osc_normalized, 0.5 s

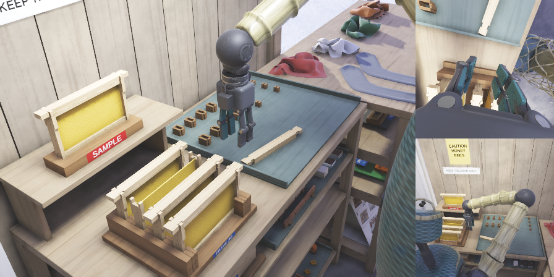R 589 -38 1036, 0 0 -100, -100 8 0, 45. Base. Camera 83 707 1614, 53 -65 -55, -80 -60 -5

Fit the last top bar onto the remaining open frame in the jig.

[-0.003, -0.729, -0.151, -0.006, 0.001, -0.100, 0.20, 0.000, 0.000, 0.000]
